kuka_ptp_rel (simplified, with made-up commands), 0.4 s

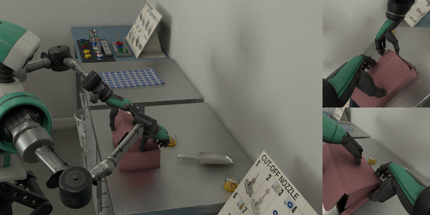R joints 35 68 -18 113 87 -61 17, 504 -238 967, -5 38 -92, 95 31 8, 61, tips 15 9 125, 21 84 125, 4 86 125, -13 85 121, -28 87 109. L joints 104 15 -87 108 54 -76 69, 458 -133 1002, 13 -4 -99, -87 48 -13, 81, tips 16 3 124, 21 -94 125, 4 -92 125, -13 -93 122, -28 -93 107. Torso joints 221. Base. Camera -243 -1604 1851, 45 78 -43, 87 -49 4

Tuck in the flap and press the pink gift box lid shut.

R: PTP_REL {A1 -0.57, A2 0.38, A3 0.19, A4 0.52, A5 0.00, A6 0.39, A7 0.27}
R: GRIP(59.8)
R: SET_middle({middle_x 0.0, middle_y -1.7, middle_z 0.3})
L: PTP_REL {A1 -1.07, A2 0.62, A3 -3.80, A4 2.01, A5 -9.36, A6 2.77, A7 4.39}
L: GRIP(64.5)
L: SET_thumb({thumb_x -0.2, thumb_y -2.3, thumb_z 0.4})
